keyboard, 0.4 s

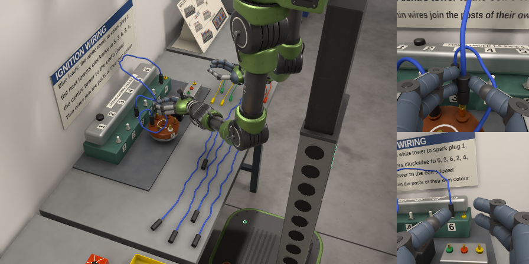R 59 1259 1757, -95 -16 25, 26 0 97, 28, tips 0 -23 146, 12 21 146, -12 22 147. L -166 1276 1533, -95 17 27, 29 10 95, 10, tips 0 15 145, 12 -13 146, -12 -12 146. Base. Camera 1420, 0 68 73, 100 0 0

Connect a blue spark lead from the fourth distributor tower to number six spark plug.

L> d1 f5 x10
